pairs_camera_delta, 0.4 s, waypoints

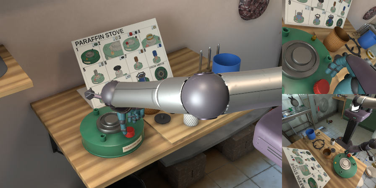R -43 109 1207, 4 83 56, 35 -53 77, 52, tips 14 13 124, 24 80 125, 6 80 125, -10 40 66, -22 39 60. Base. Camera 868, -4 -83 -56

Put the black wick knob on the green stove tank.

position x=+0 y=-5 z=-3 rotation rx=+0.0 ry=+0.0 rz=-0.1 grip=+1 thumb thumb_x=+0 thumb_y=+0 thumb_z=+0 index index_x=+0 index_y=+0 index_z=+0 middle middle_x=+0 middle_y=+0 middle_z=+0 ring ring_x=+0 ring_y=+0 ring_z=+0 little little_x=+0 little_y=+0 little_z=+0 | base forward=+0 left=+0 turn_left=+0.0
